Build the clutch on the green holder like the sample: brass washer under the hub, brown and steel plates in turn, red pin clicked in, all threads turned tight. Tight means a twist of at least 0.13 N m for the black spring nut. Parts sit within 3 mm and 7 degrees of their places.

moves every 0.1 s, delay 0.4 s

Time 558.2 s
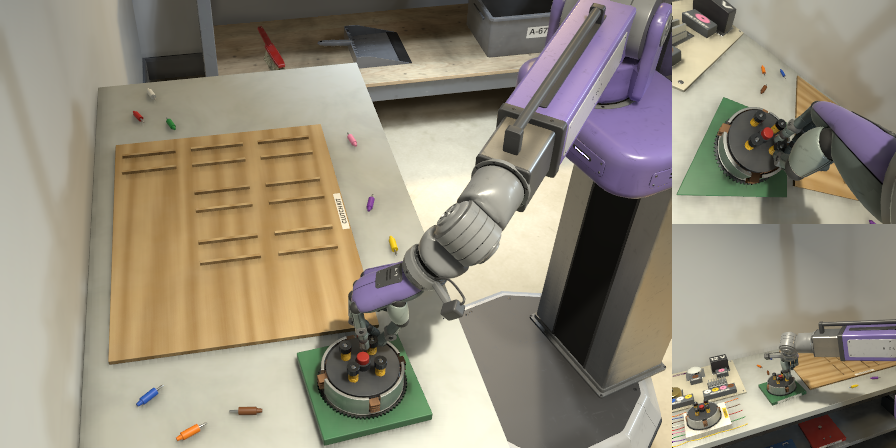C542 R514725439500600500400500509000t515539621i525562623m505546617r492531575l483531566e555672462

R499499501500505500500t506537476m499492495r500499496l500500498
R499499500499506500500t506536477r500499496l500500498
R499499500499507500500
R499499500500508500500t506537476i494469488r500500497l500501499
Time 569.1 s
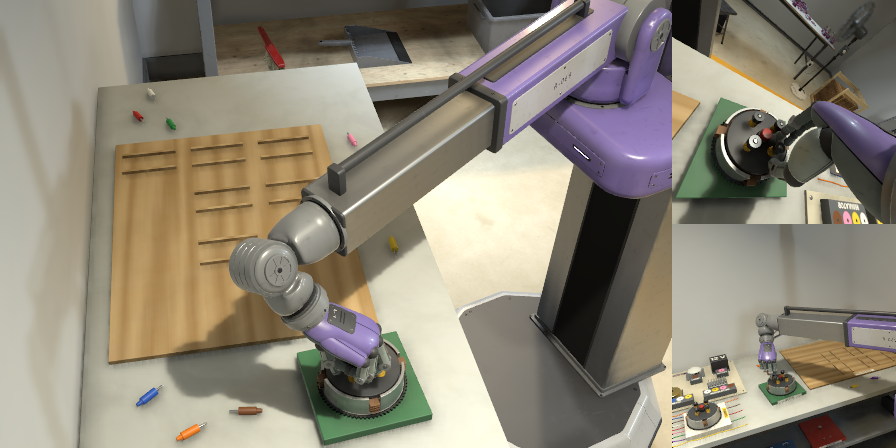C542 R506725426500600500599500489029t516525622i524569623m506569623r491532578l482532570e496673443

Rt500505500i500494499m500494500
Rt500505500i500499500m500494500
Rt500505500m500494500
Rt500500499m500494499
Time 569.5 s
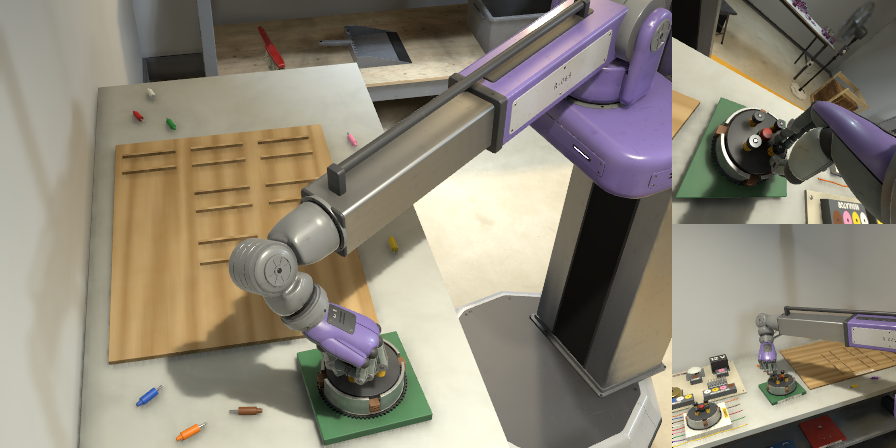C542 R506725426500600500599500489018t515530622i524563623m506563623r491532578l482532570e496673443

Rt501509497i499494499m500495498r500499499
Rt503525488i497485496m499488493r500499496l501500497
Rt505533483i496481494m498484491l502499496
Rt505532483r500499496
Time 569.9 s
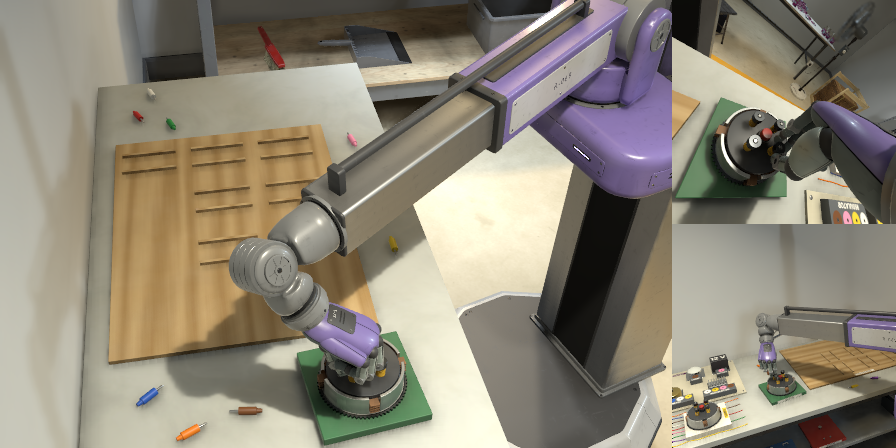C542 R506725426500600500599500489011t515534623i524562623m507557624r491532578l482532570e496673443

Rt508532482i496481493r500499496l502499496
Rt511533480i496478492m496487492r500499496l501499496
Rt511534478i497477491m497487491r500499496l501499496
R499499505500501500500t510530479i497478491m496484490r500499496l501500496
R500499503t510531479i494477490m497479488r500499496l501500497
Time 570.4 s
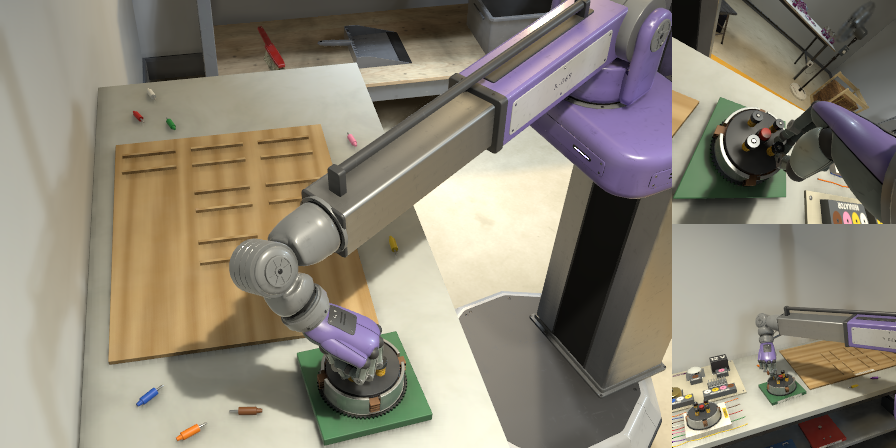C542 R506725425500600500599500489003t510538620i524560622m508552621r492531575l483531567e496673443

R500499503r500499496l501500497
Rr500499496l500500498
Rt510531478i495479490m498474485r500500496
R496499504m498473484r500500496l500501499
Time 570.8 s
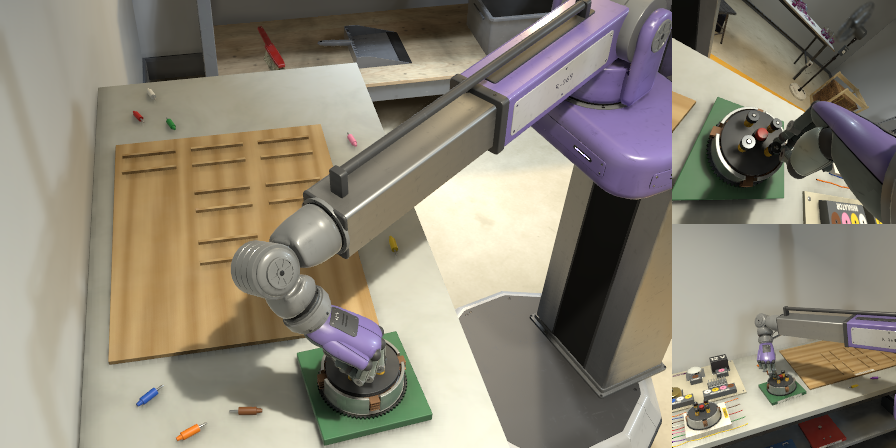C542 R507725425500600500599500488000t511548617i524556622m506553621r492529571l483530562e496673443

Rt509531478
R497500504t508529479i496483491m498474484r500500498
R501500502t505513491i499494497m499486492r500500503l500500505
R503499500t503488501i501510502m500505497r499502510l500501511
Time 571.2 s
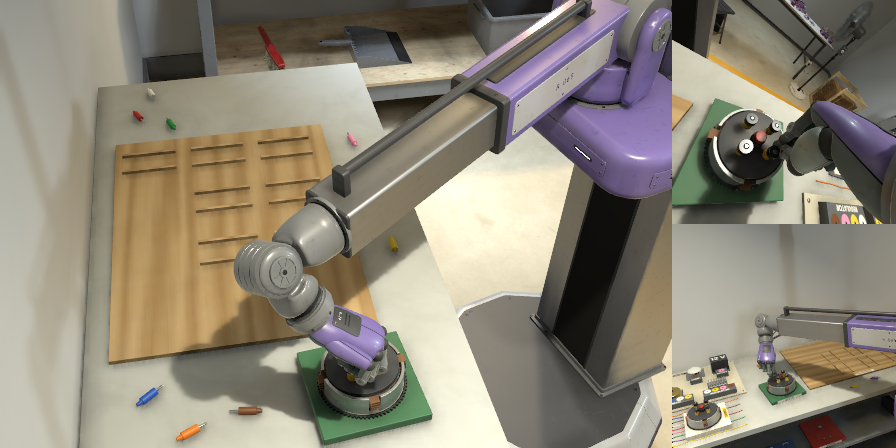C542 R508725424500600500599500488000t513550617i523551620m506555623r492528567l483530558e497673443

R502498500t502476504i502519504m500514499r499502509l500501508
R501496500t502474505i502520504
R500495501t503472506i500511502r500501503l500500502
R499494502t505474505r500501503l500501502
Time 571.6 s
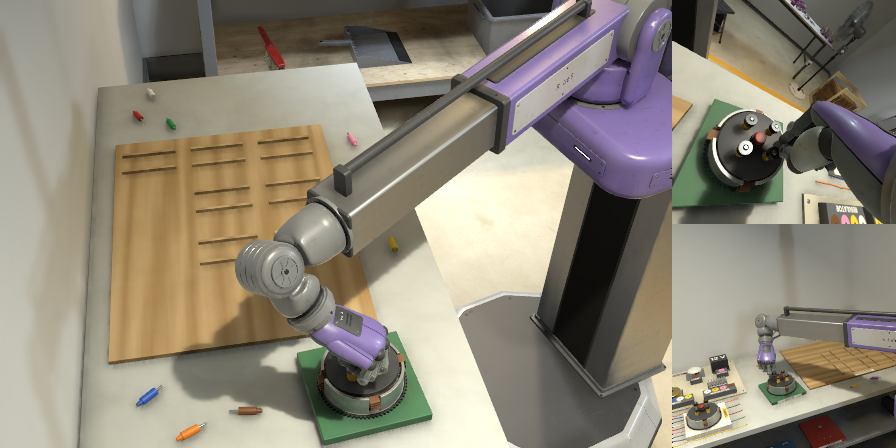C542 R508725424500600500599500488000t513550618i523549619m506555624r492529567l483531559e497673443

R500493502t506483502l500501502
R500492502t501499500l500501504
R499495503500498500500t499507500
R496497505500496500500t498509500l500500502
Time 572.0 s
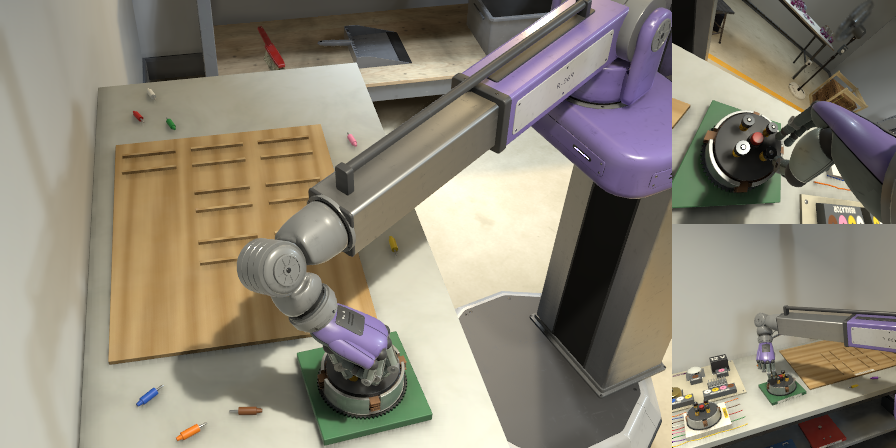C542 R509724424500600500599500488023t512531621i524569623m506569623r491531575l482531566e498672442

R495499506500495500500l500500501
R496499505500496500500
R498500503
R500501502
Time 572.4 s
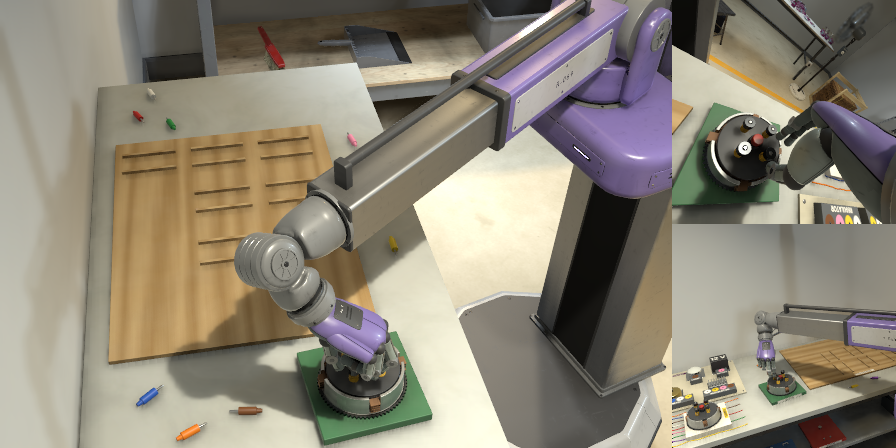C542 R508722425500600500599500489032t516522622i524569623m506569623r491532578l482532570e498670442

hold
hold
hold
hold
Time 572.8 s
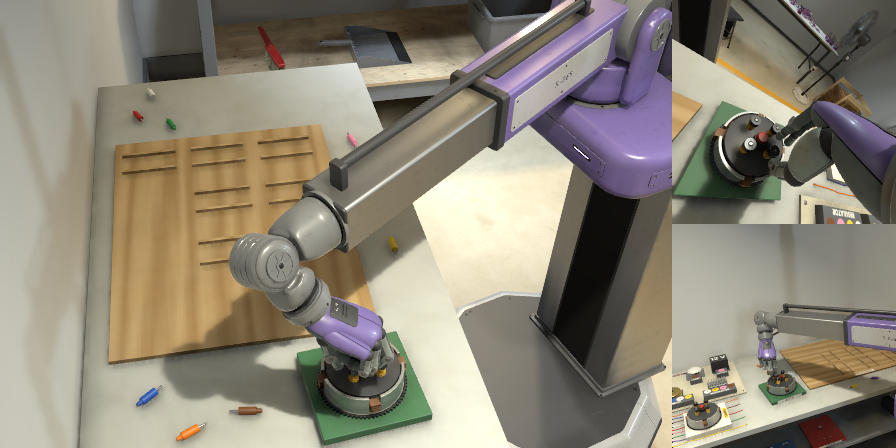C542 R507722426500600500600500494029t515526622i524569623m506569623r491532578l482532570e496670442

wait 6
R501498501
hold
hold
hold
R500501501
R500503501500501501500
R500504502
R500504502500502500500
R499504502
R499504501500502500500
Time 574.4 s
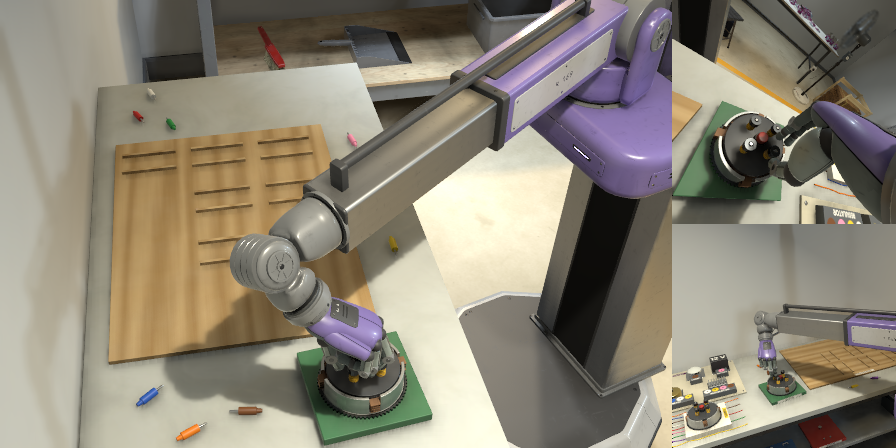C542 R507722426500600500600500494029t515526622i524569623m506569623r491532578l482532570e496670442

hold
hold
hold
Rt500503500i500494500m500498500
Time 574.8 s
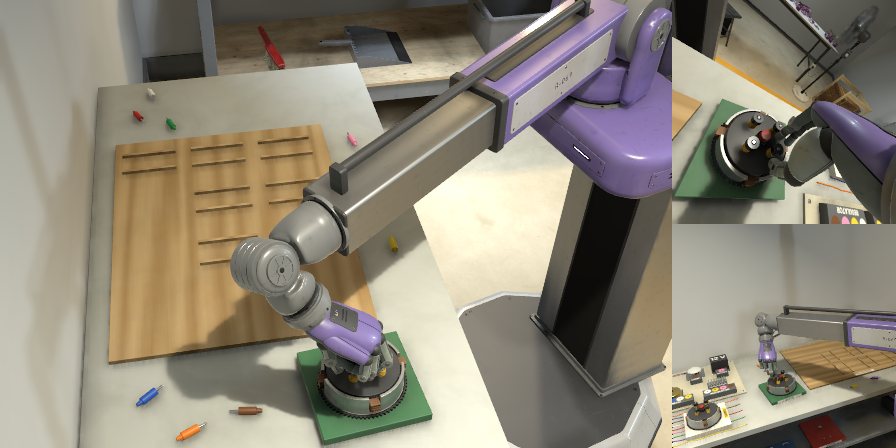C542 R506724426500600500600500492029t515526622i524569623m506569623r491532578l482532570e496672442

Rt500506500i500491499m500495500
Ri500492499
Rt500506500i500494499m500495500
Rt500505500i500499500m500495500
R500499502t500505499i500501500m500495500
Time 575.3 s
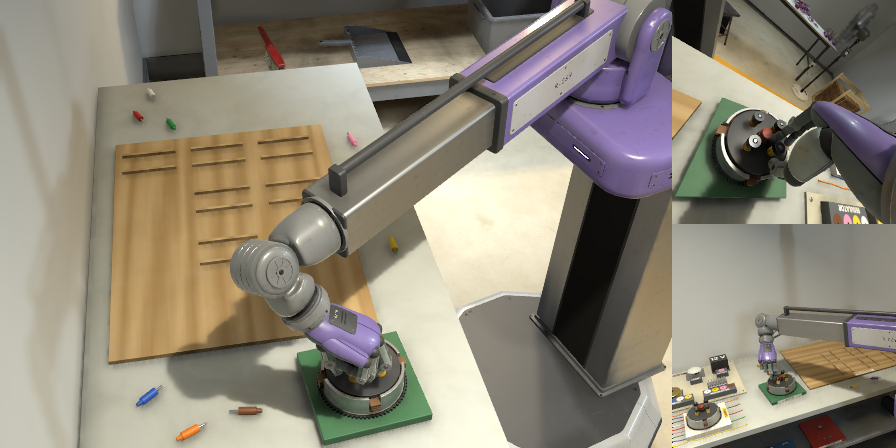C542 R506725426500600500600500491027t515526622i524568623m506569623r491532578l482532570e496673443

Rt500500499m500495500
Rm500495500
R501499501m500495500
Rt500501500i500498500m500499500
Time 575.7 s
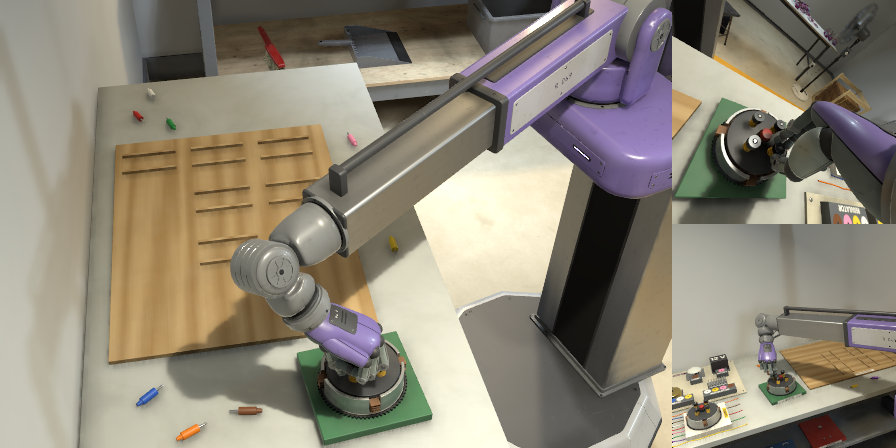C542 R506725426500600500600500491014t515533623i524561623m506562623r491532578l482532570e496673443

Rt501515495i499492498m500494496r500499497l500500499
Rt502523491i498488497m500490494r500499496l501499496
Rt503524490i498488497m499489494r500499496
Rt504526488i497486496m499488494r500499496l502500496
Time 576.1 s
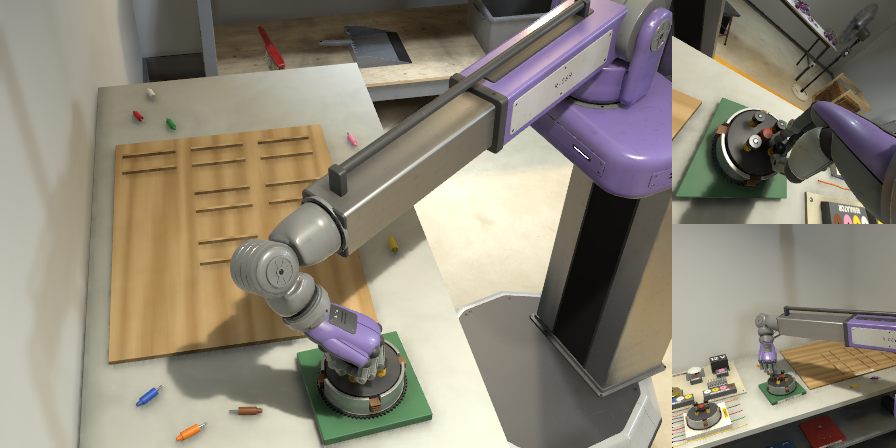C542 R506725426500600500600500491012t515532622i524562623m506556623r491532578l482532570e496673443

Rt505530484i497484495m499487493r500499496l502500496
R501498501499501500500r500499496l501500496
R500498502499502500500t505531483r500499496l501499496
R500498502500503500500t508532481i496481493m498488493r500499496l500499496
R500499503500505500500t512534479i495478491m498487492r500499496
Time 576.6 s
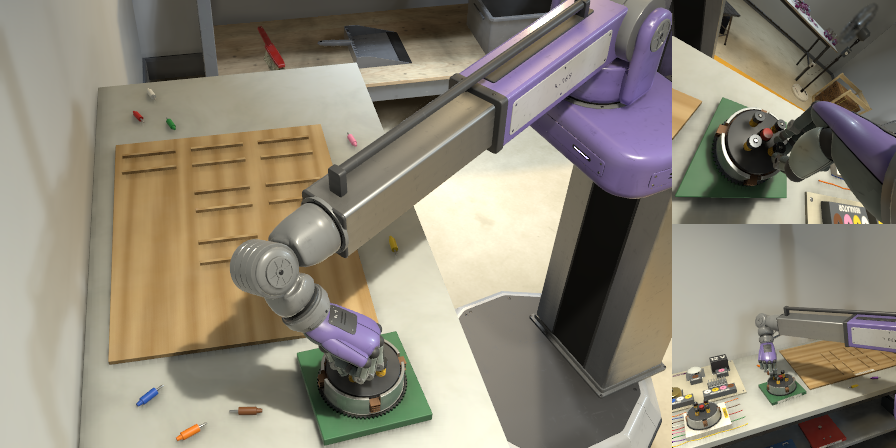C542 R506725426500600500600500491007t515535622i524560622m506554621r492530574l483531565e496673443

R500499502500506500500t513535477i495475490m499487491r500499496l500500498
R501499502500507500500t512531481i494477491m500491494r500500496l500501498
R501498502500508500500t513534477i494475489m500490493r500500496
R501498502500510500500t514534478i495473489
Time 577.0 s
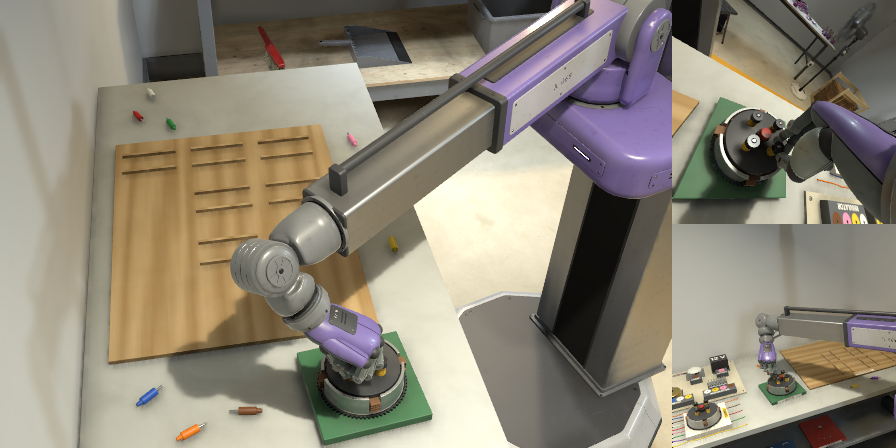C542 R506725426500600499599500489002t510539620i525560622m507551620r492529571l484531561e496673443

R501499502500511501500t514537476i494471487m499488493r500500497
R501499503500511501500i495470487m499489494
R501499503499511501500
R501499505499512500500
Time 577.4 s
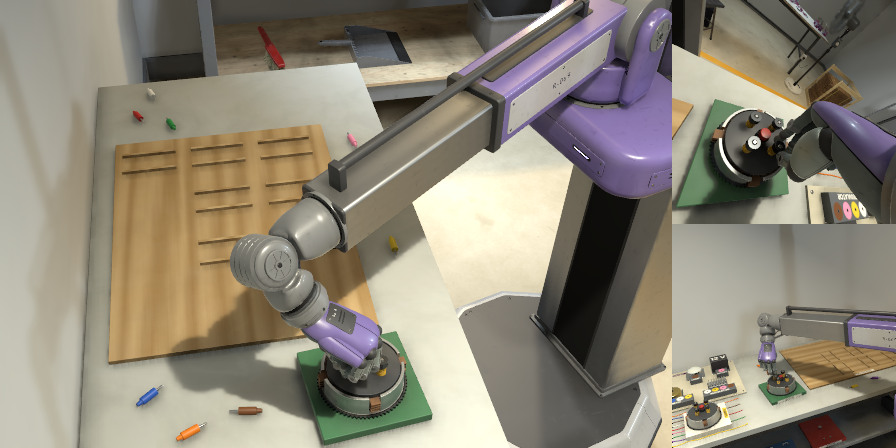C542 R506725426500600500598500481000t510540619i525561623m505545617r492528566l483531557e496673445

R501499505500514500500
R501499505500516500500
R501499502500495500500
R501499502
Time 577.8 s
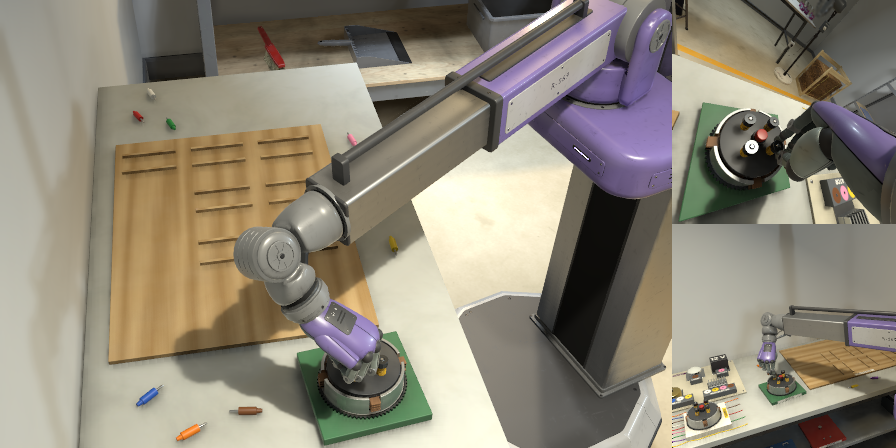C542 R506725425499600500594500465000t512540620i524560622m505545617r492528564l483531556e497672449

hold
Rt512537475i495471487m499488493
hold
hold
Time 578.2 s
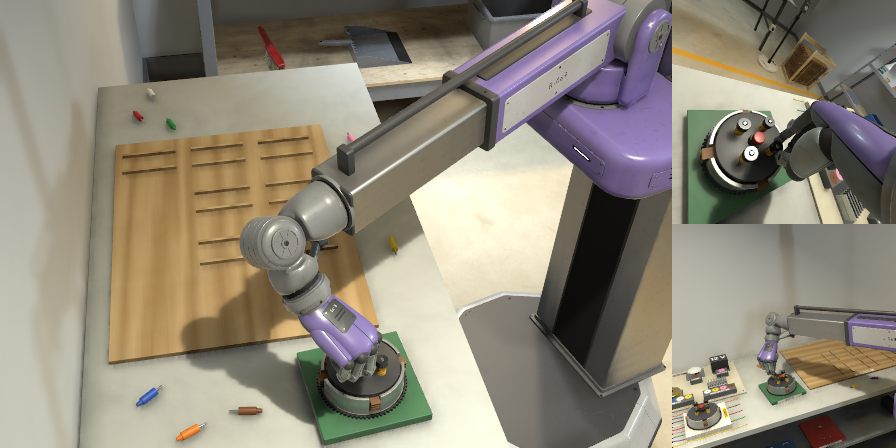C542 R506725425499600499589500454000t512540620i523559622m505545617r492528564l483531556e498672452

R501499502
hold
R501499502t511539475i494470486m499488492
hold
R500499501
Rt511539474i493469485m499487491
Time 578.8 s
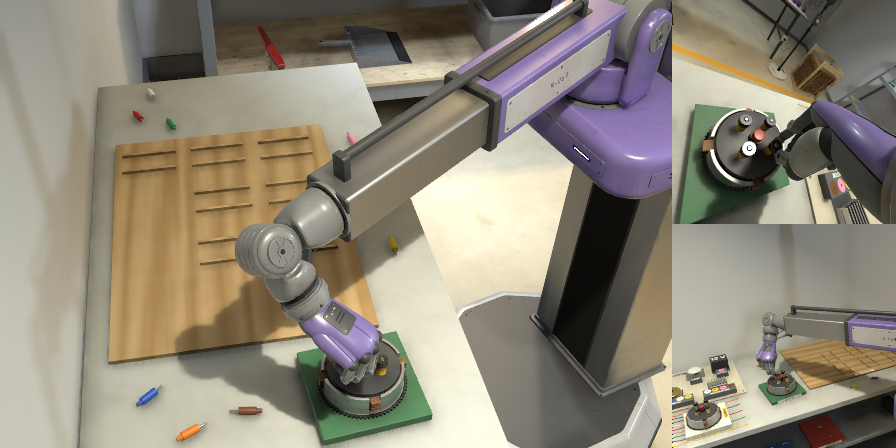C542 R506725424500600499592500461000t514540620i524559622m505543618r492528564l483531556e497672450

R501499502
Rt505524481i495478490m499494496
Rt505523481m498494496
Rt505522481i496478490
R499499505t504520482i496480491m498496496
